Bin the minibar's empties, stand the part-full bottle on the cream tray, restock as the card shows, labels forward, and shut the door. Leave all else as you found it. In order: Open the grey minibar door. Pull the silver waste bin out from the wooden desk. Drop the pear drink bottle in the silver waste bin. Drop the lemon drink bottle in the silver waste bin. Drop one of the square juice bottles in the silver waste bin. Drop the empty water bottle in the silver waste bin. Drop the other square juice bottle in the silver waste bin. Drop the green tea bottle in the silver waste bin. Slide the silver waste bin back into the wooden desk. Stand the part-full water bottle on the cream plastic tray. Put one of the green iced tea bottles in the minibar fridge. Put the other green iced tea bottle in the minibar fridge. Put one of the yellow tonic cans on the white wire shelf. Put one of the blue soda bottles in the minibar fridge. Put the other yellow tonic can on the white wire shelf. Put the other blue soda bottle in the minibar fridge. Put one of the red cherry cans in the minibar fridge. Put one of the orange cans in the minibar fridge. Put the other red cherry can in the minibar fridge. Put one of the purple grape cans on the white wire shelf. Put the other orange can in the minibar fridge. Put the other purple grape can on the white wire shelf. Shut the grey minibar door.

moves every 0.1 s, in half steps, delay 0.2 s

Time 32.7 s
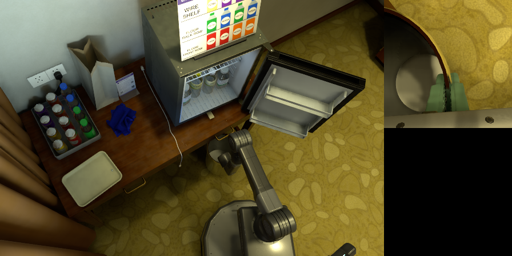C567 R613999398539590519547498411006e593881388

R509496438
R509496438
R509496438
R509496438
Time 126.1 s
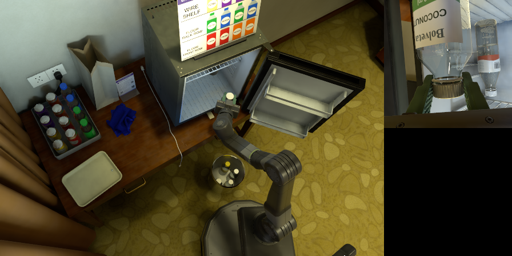C567 R578853434528534590405500530037e604777325

R522544493
R508528499
R503512500
hold
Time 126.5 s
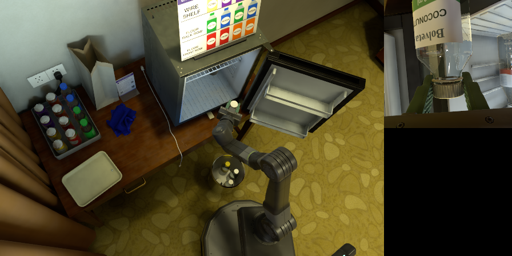C567 R584863432536534587408500538037e601780329

hold
hold
R501498498
R501498498500500500519
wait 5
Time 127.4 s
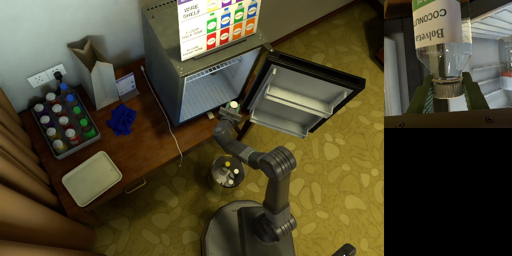C567 R583864432536534587408500538045e601780329

hold
hold
R501500498489502505500
R502502497476504510500
R503502495462506515500
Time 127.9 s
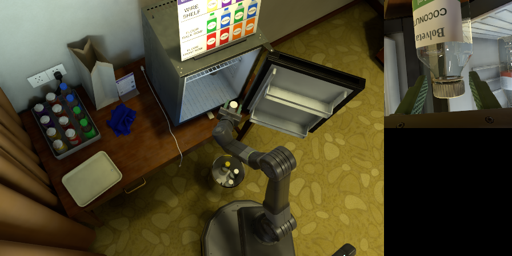C567 R583864432536537585408500539056e601780329

R502504494455506519500
R499504494450506523500
R499504492447506526500
R497502490448506525500
